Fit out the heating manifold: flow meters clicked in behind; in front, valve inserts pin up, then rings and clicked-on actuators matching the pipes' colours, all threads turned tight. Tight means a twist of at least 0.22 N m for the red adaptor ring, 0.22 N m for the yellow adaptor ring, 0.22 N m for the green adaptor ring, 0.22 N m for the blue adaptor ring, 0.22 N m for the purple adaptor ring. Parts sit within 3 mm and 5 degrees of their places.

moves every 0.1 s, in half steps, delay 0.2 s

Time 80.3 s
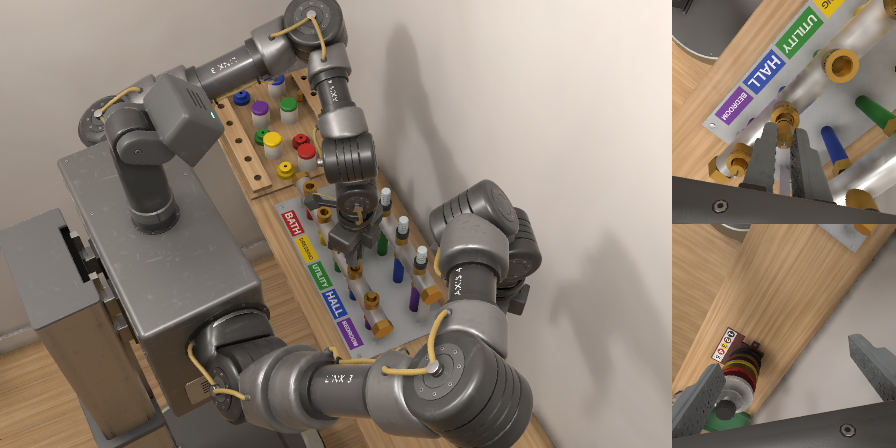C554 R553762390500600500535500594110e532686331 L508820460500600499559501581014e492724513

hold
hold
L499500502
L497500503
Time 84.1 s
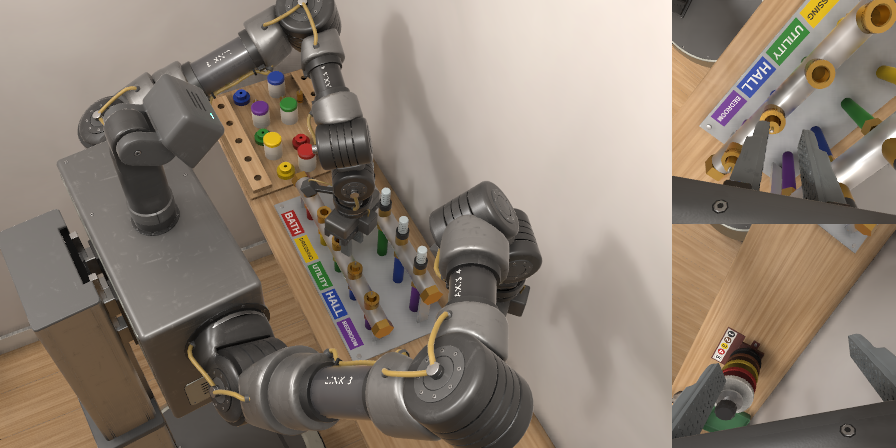C554 R553762390500600500535500594110e532686331 L507815464500600501559499581027e489720517

L463514623499514502500e429508602
L463518622500514500500e421512598
L464518620500514500500
L464518620500514500500
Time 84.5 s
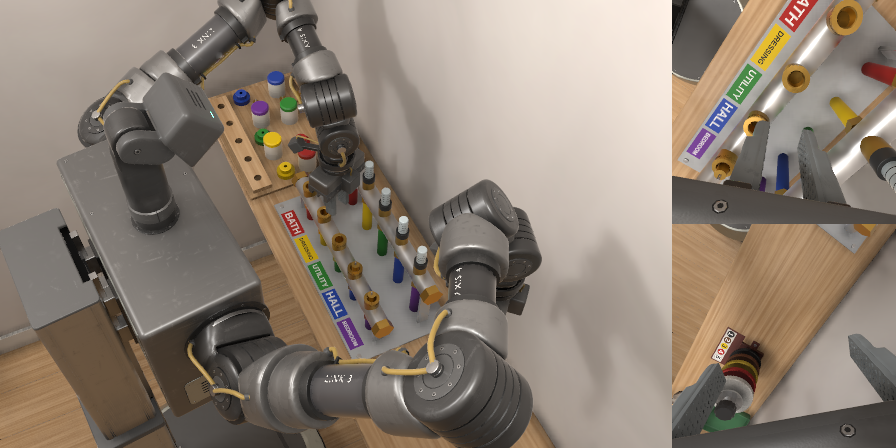C554 R553762390500600500535500594110e532686331 L499815491500600500567500575027e475719537

L463520622502514501500
L463520622502514501500
L465520622503514499500e406520559
L465518622501516498500e406516548
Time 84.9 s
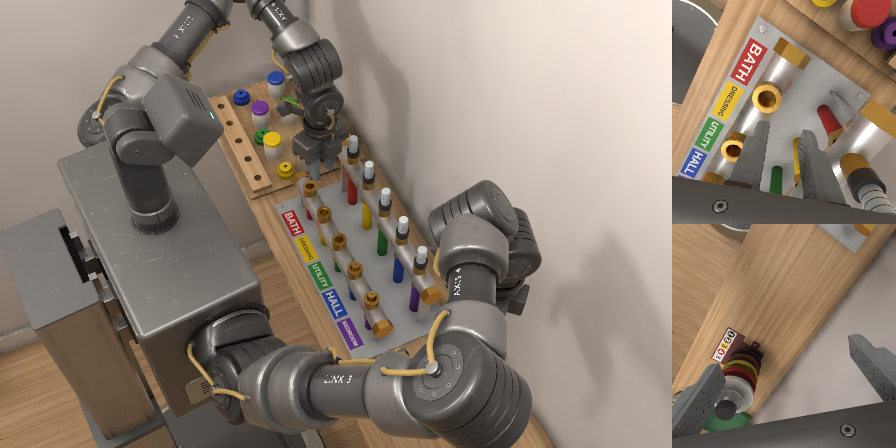C554 R553762390500600500535500594110e532686331 L491819516500600500574501567027e456723555

L464518620500516500500e410516541
L463518622500514500500e416518532
L464518620502514501500
L465520622503514499500
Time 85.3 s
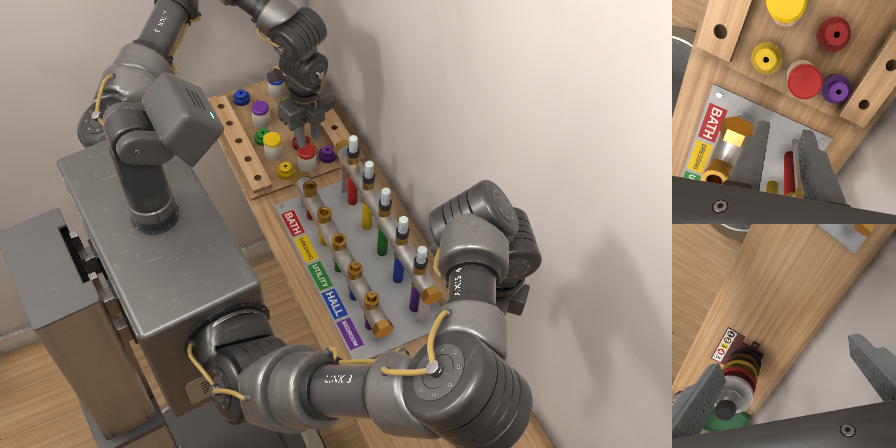C554 R553762390500600500535500594110e532686331 L483823541500600499581501559027e436727566

L466520621503516499500
L463520622502516501500
L464518620502514501500
L467520619502512501500
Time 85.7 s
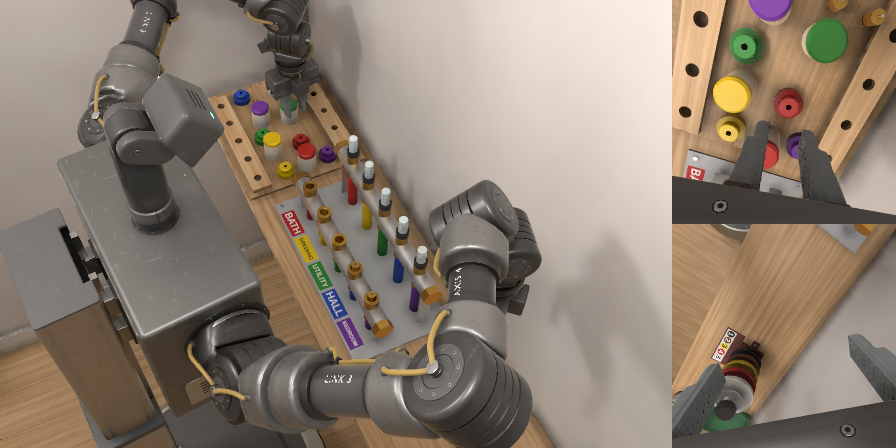C554 R553762390500600500535500594110e532686331 L475827567500600500587500550027e421732571

L471530605501508498500
L479538582501506498500e498540505
L486538551e500538504
L495534522
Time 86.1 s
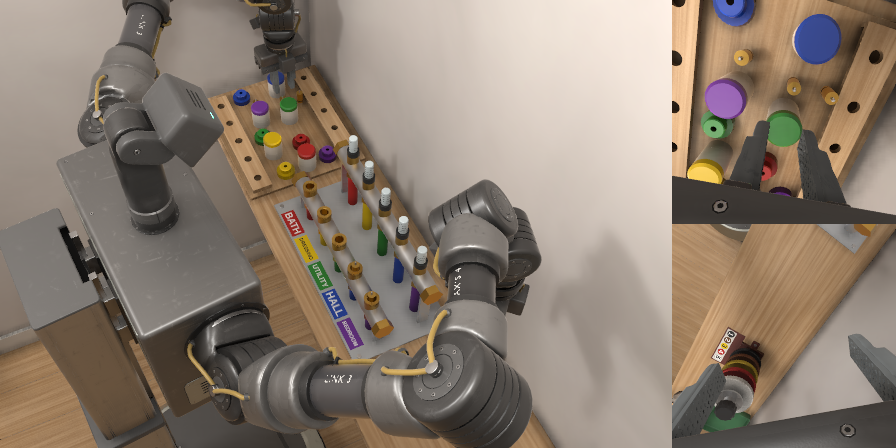C554 R553762390500600500535500594110e532686331 L468833590500600499590500543027e415737572

L500520504
hold
hold
hold
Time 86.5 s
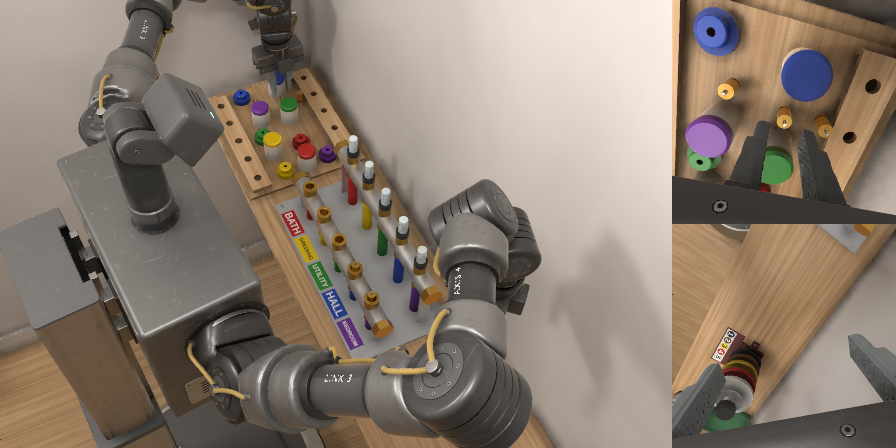C554 R553762390500600500535500594110e532686331 L467838595500600499591500543027e416742573

hold
hold
hold
hold
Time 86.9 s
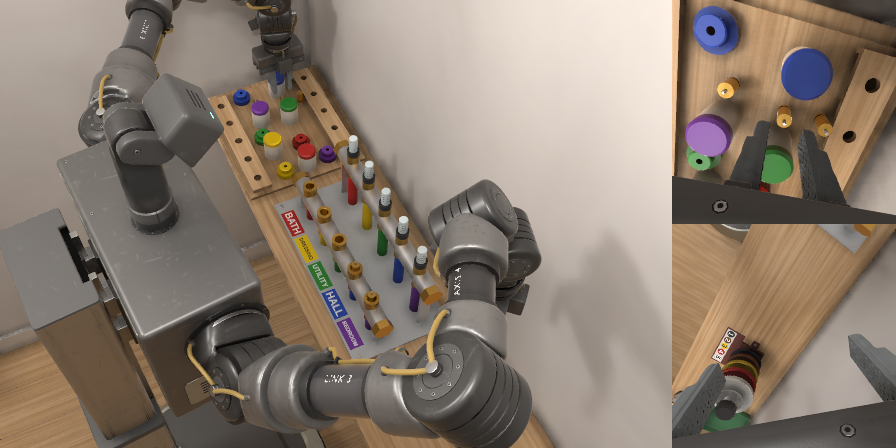C554 R553762390500600500535500594110e532686331 L467838595500600500590500543027e416742573

hold
L501520498
L503540497
L501548498
L500544500502500501500
L500528500
hold
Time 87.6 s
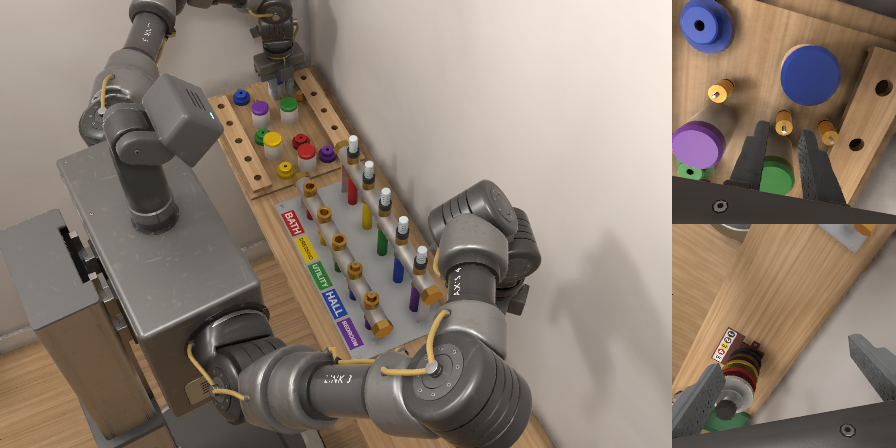C554 R553762390500600500535500594110e532686331 L467843594500600500590500543027e417746573

hold
L500498500500500500480
L500500500
hold
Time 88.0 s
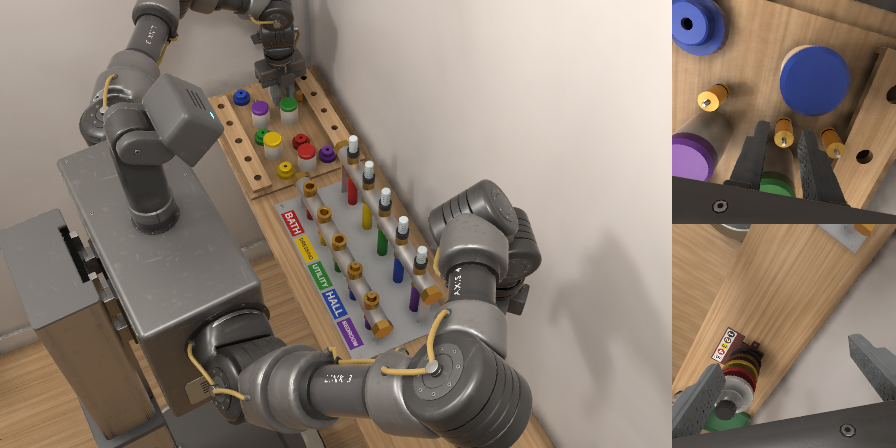C554 R553762390500600500535500594110e532686331 L467848594500600500590500543027e419748573

hold
hold
hold
L500486500
L500468500
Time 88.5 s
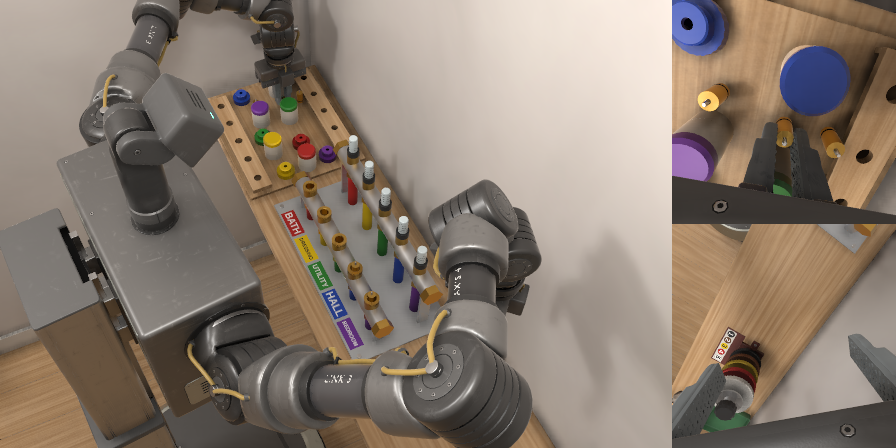C554 R553762390500600500535500594110e532686331 L467848594500600500590500543014e419748573

L501446498
L502430490
L506412472
L513404451e482450496
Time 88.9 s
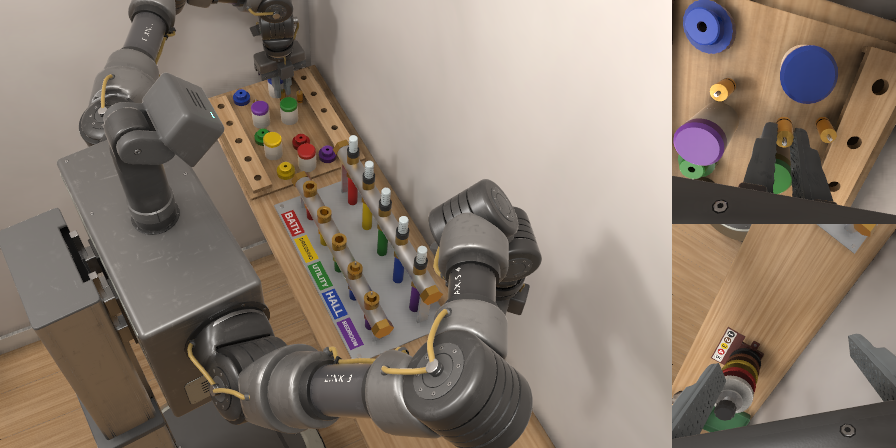C554 R553762391500600500535500594110e532686331 L467840594500600500591500543014e417745573

L522412422e494454495
L528432398e510462493
L531456385e524460491
L534476379e538464488
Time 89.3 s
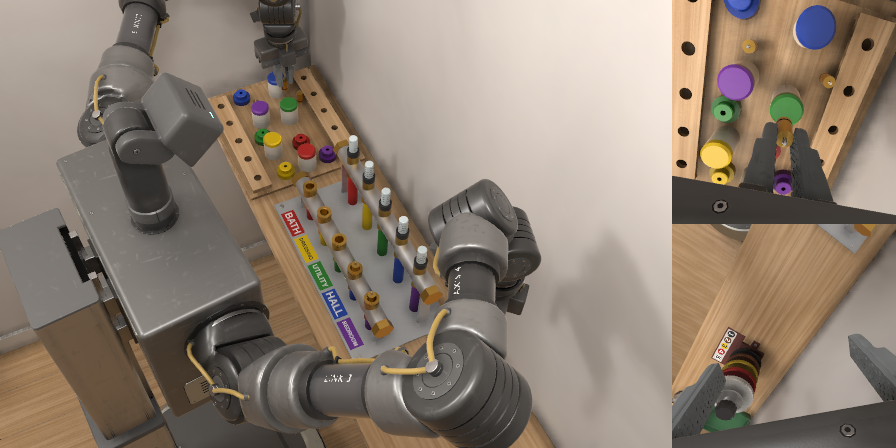C554 R553762390500600500535500594110e532686331 L471822582500600501590500543014e413736572

L534490375e549476489
L535496373e560486487
L535498373e571486483
L535500371e583484476
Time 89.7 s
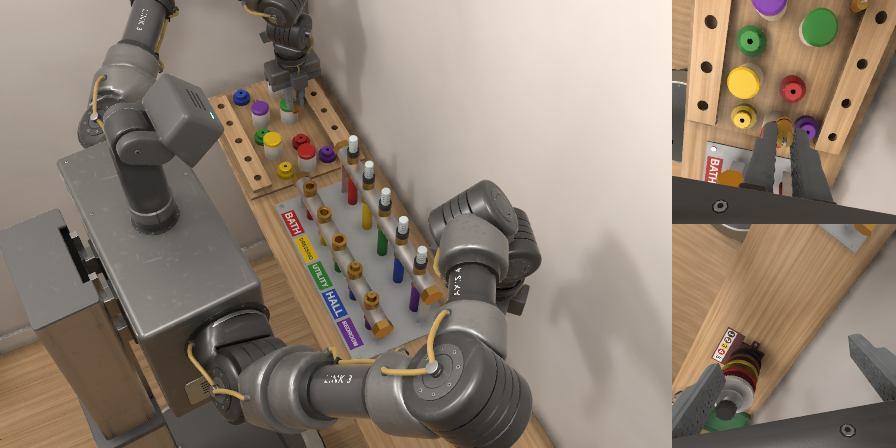C554 R553762390500600500535500594110e532686331 L478817557500600501590500543014e421729570

L537498372498500499500e588482469
L535498371e597484460
L535498373e601486451
L535498373e602486443
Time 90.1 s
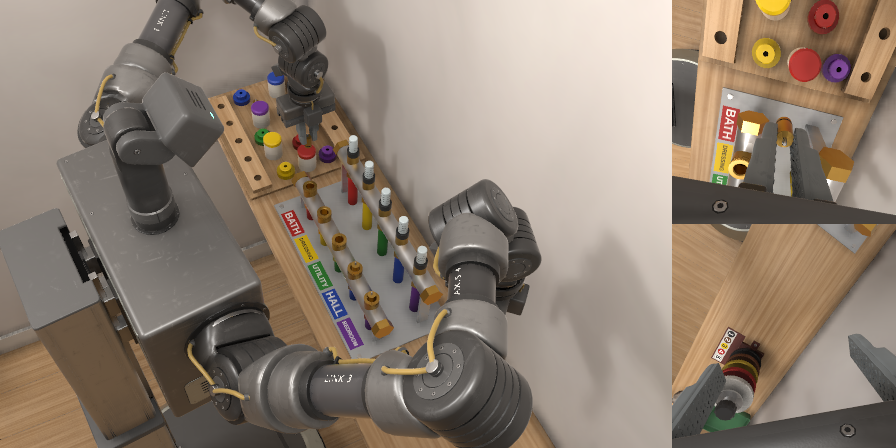C554 R553762390500600500535500594110e532686331 L485816531500600501590499543014e437725565

L535496371497500501500
L535496373
L533498377
L531498380
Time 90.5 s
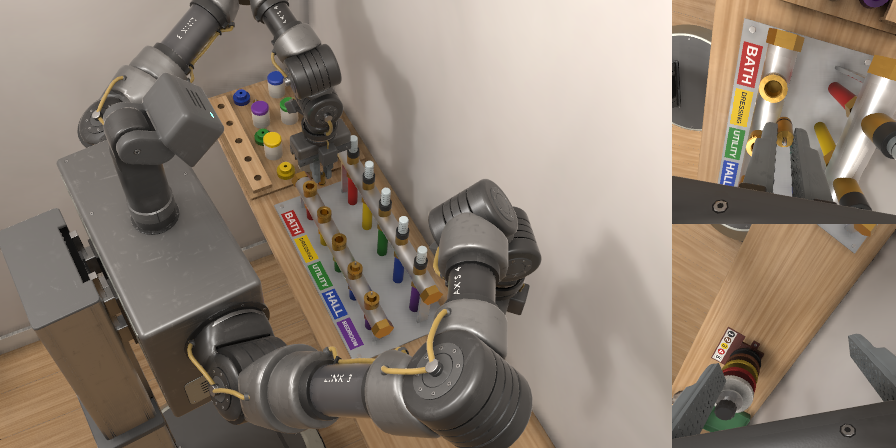C554 R553762390500600500535500594110e532686331 L493816504500600500590500543014e460722553

L528502398e571498420
L520510421e553504434
L512520453e534512458
L504526480
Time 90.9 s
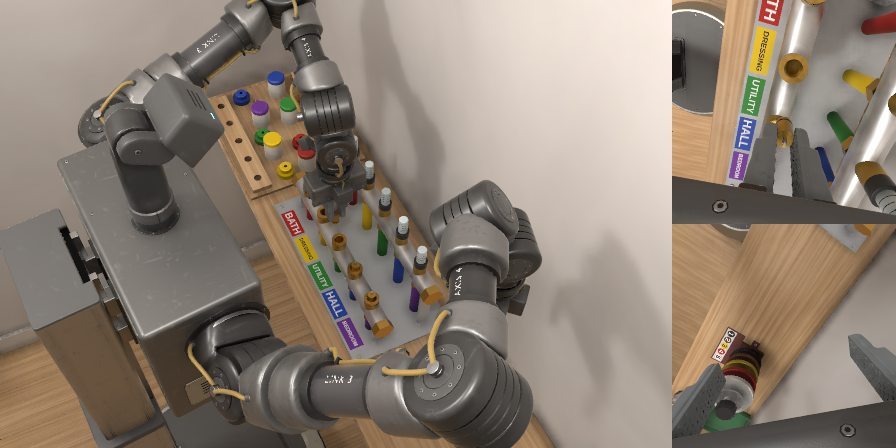C554 R553762390500600500535500594110e532686331 L499816481500600500590500543014e478722535

L501518498
hold
hold
hold
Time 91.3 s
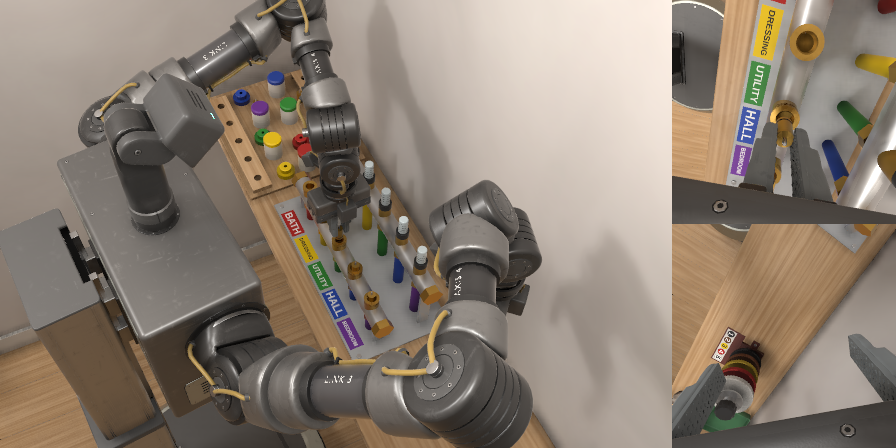C554 R553762390500600500535500594110e532686331 L500820477500600500590500543014e483725529

L499502497
L501506498
L500510500
L499512502
